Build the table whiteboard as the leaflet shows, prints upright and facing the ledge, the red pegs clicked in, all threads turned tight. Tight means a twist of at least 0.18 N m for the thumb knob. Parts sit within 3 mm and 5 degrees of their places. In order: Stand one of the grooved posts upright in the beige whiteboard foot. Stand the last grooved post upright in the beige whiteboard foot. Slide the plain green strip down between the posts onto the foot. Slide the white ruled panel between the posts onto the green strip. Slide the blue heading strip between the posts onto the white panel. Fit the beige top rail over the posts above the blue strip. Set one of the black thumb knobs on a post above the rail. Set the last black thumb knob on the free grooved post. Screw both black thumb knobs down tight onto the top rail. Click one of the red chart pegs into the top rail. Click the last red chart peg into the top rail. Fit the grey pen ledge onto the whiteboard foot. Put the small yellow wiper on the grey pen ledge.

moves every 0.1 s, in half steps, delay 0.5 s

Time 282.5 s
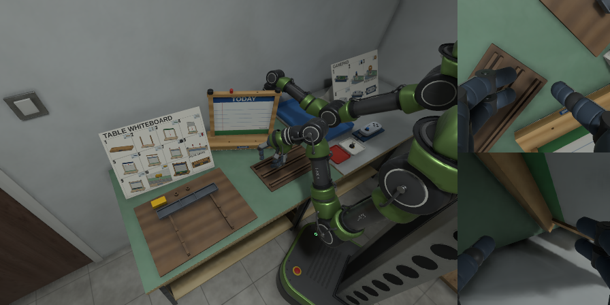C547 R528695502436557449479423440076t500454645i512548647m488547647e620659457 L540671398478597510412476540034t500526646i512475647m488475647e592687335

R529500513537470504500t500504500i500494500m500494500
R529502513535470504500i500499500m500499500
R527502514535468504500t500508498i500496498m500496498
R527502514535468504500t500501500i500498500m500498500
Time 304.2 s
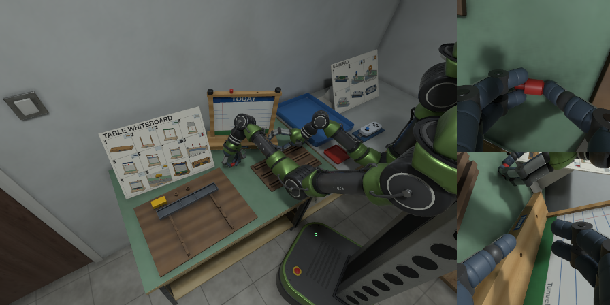C547 R553694449404528505474406524034t500474646i512525646m488525647e671688405 L506715431503600502419504441014t500518645i512486647m488486647e566667369

L500494500t500494498
L500490500
L502484498
L502478498
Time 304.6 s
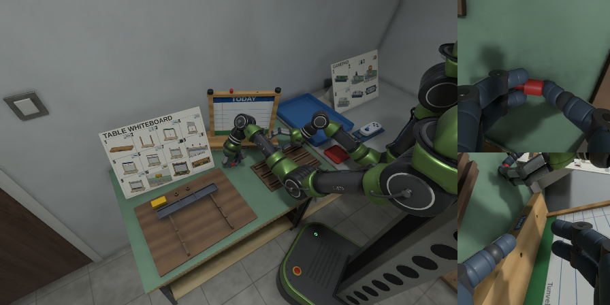C547 R553694449404528505474406524034t500474646i512525646m488525647e671688405 L506715431503600502420504441012t500516644i512486646m488486646e566667369

L502472498
L502472498
L502474498
L500482498
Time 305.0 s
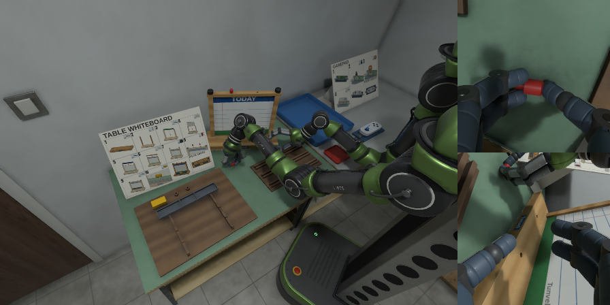C547 R553694449404528505474406524034t500474646i512525646m488525647e671688405 L505715431504600502420504441012t500516644i512486646m488486646e566667369

hold
hold
L502498498
hold
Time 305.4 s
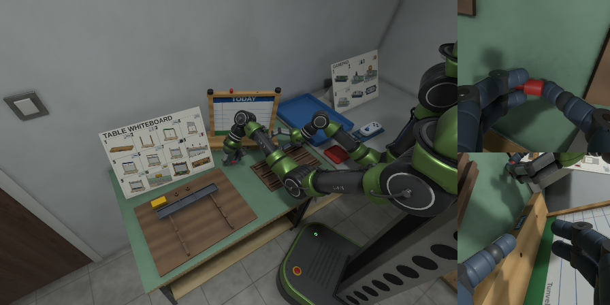C547 R553694449404528505474406524034t500474646i512525646m488525647e671688405 L506711431503600502419504441012t500516644i512486646m488486646e566667369

hold
L502498500
L502498500502498500500
L504496499508496499500
L506494499516492497500
L510492500528488497500
L514492502538484496500
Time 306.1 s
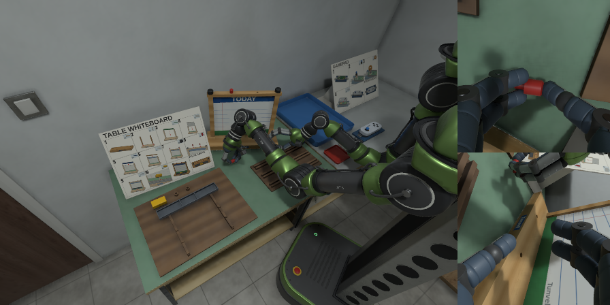C547 R553694449404528505474406524034t500474646i512525646m488525647e671688405 L505709431503600502420504441012t500516644i512486646m488486646e566667370

L516492501544482495500
L516490501545482492500
L516490501545480490500
L519490503543478489500
